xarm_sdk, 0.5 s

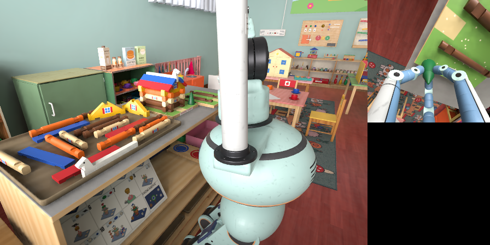R 257 -614 910, 4 -2 -100, 100 -2 4, 22, tips 0 -20 147, 16 9 147, -16 9 147. Base. Camera -206 589 1197, 49 -78 -40, -84 -54 1
arm.set_servo_cartesian([256.5, -614.2, 910.0, 177.8, 0.8, 89.0])
arm.set_gripper_position(130)
arm.move_thumb(0.0, -19.6, 147.1)
arm.move_index(16.0, 9.1, 147.3)
arm.move_middle(-16.0, 9.1, 146.9)
base.move(0.0, 0.0, 0.0)

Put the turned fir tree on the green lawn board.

arm.set_servo_cartesian([253.8, -615.7, 904.8, 180.1, -1.2, 89.0])
arm.set_gripper_position(41)
arm.move_thumb(0.0, -12.7, 144.3)
arm.move_index(4.5, 3.5, 141.7)
arm.move_middle(-4.2, 3.6, 140.9)
base.move(0.1, 0.1, 0.0)
